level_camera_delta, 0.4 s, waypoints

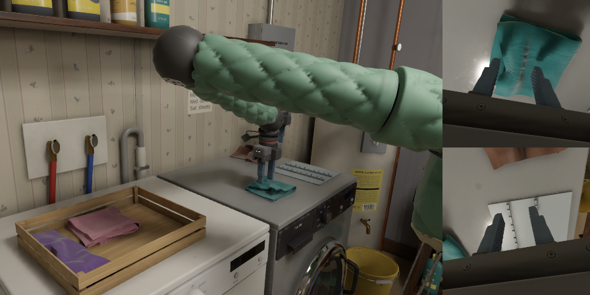R 258 332 1389, -1 100 0, 62 0 78, 38. L 169 392 1082, 0 100 0, 66 0 75, 48. Base. Camera 449, 1 26 97, 100 -4 0

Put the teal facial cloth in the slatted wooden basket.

R500500500 L526491529 B500500500
